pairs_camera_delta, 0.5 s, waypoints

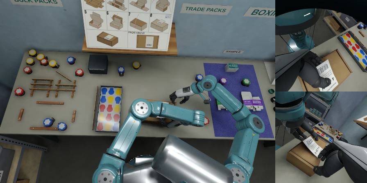R 237 62 1049, -11 55 82, -99 -14 -4, 28, tips 15 26 124, 21 68 125, 4 70 125. L 151 130 1018, -44 -46 77, 31 -88 -36, 50, tips 15 -14 124, 21 -79 125, 4 -80 125. Base. Camera 1095, 5 -40 -92

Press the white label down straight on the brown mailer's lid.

R: position x=-78 y=-7 z=+5 rotation rx=+0.4 ry=-6.6 rz=-11.5 grip=+3 thumb thumb_x=+0 thumb_y=-2 thumb_z=+0 index index_x=+0 index_y=+2 index_z=+0 middle middle_x=+0 middle_y=+1 middle_z=+0 | L: position x=+0 y=+0 z=+0 grip=+1 thumb thumb_x=+0 thumb_y=+0 thumb_z=+0 index index_x=+0 index_y=+0 index_z=+0 middle middle_x=+0 middle_y=+0 middle_z=+0 | base forward=+0 left=+0 turn_left=+0.0
